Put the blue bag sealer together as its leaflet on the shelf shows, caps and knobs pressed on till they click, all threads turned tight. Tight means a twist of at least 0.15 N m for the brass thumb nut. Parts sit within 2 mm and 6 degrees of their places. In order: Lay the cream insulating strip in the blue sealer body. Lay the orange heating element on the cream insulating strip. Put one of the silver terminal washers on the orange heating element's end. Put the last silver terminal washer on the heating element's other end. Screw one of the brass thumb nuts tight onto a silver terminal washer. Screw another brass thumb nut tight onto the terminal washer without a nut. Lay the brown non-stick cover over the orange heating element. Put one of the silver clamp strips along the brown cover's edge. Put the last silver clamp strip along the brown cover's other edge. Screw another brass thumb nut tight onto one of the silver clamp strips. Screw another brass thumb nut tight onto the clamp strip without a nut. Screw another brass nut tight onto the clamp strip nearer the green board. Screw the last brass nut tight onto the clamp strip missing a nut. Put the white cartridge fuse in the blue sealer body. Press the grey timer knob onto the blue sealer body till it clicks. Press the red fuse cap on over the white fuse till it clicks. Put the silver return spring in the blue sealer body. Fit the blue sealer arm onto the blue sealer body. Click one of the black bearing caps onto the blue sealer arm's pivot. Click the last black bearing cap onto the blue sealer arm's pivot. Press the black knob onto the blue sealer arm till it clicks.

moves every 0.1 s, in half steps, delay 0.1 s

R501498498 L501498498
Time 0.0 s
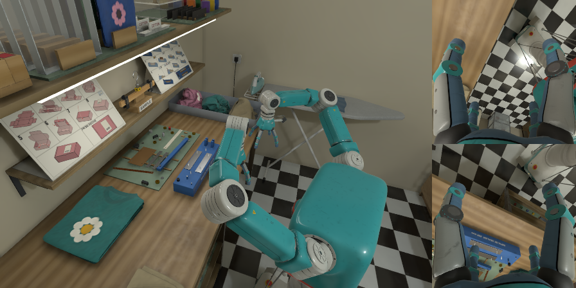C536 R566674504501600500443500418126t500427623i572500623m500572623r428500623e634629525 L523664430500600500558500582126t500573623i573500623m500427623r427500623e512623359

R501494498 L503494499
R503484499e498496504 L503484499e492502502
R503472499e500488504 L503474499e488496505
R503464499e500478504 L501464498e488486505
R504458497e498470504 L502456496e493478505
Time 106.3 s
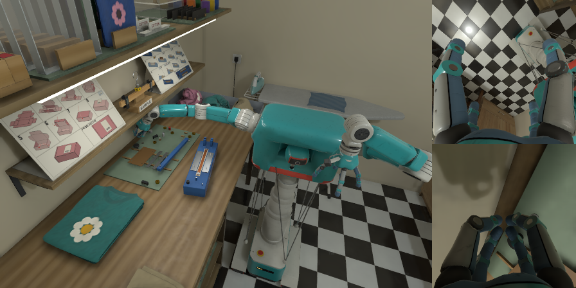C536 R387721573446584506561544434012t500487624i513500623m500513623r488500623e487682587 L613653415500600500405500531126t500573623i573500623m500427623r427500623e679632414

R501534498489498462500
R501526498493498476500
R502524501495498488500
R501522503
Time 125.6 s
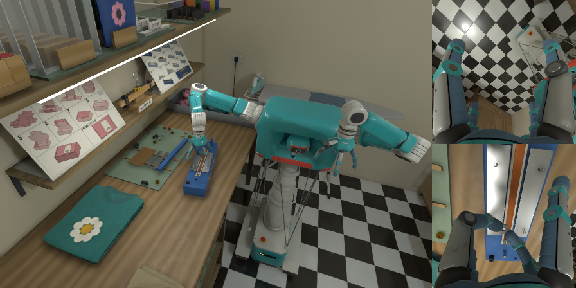C536 R488707517502600500567499426010t500489611i584500618m500512611r420500620e481653587 L622653443500600500405500531126t500573623i573500623m500427623r427500623e687632439

B446500497
B454500497
Rr501500500 B465500497
B479500498
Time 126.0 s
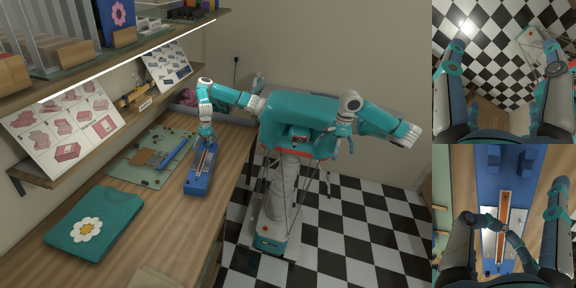C536 R495707539502600500566499425010t500489611i584500618m500512611r419500619e488653609 L629653465500600500405500532126t500573623i573500623m500427623r427500623e693632461

hold
hold
hold
hold
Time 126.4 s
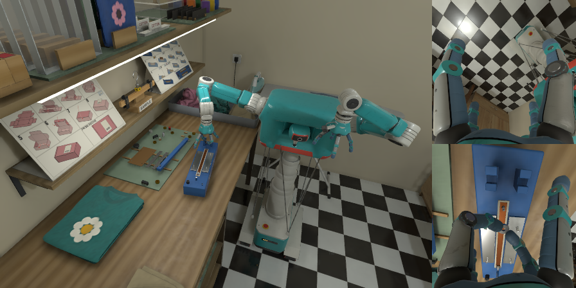C536 R496707542502600500566499425010t500489611i584500618m500512611r421500620e490653615 L629653467500600500405500532126t500573623i573500623m500427623r427500623e695632466

hold
hold
R500514500 B500500500
R500528504
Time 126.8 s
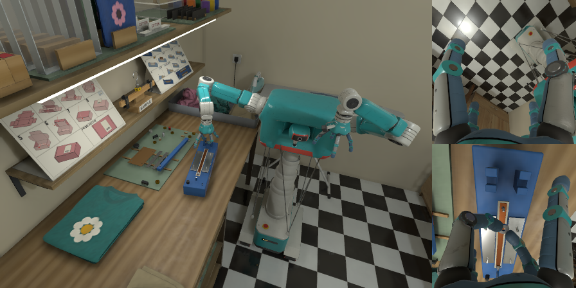C536 R496707542502600500566499425010t500489611i584500618m500512611r421500620e490653615 L629653467500600500405500532126t500573623i573500623m500427623r427500623e695632466

R502532505500498500500
R501534503
R501528503
R501518503
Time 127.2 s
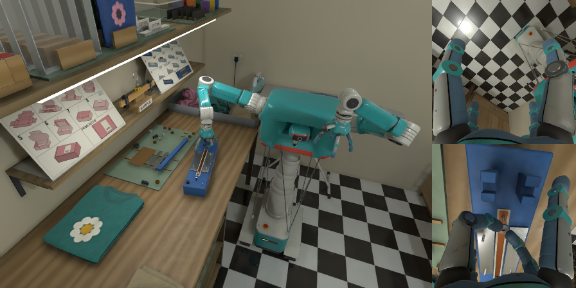C536 R496715543502600500567499425010t500489611i584500618m500512611r421500620e490653615 L629653467500600500405500532126t500573623i573500623m500427623r427500623e695632466

hold
R500500500
hold
hold
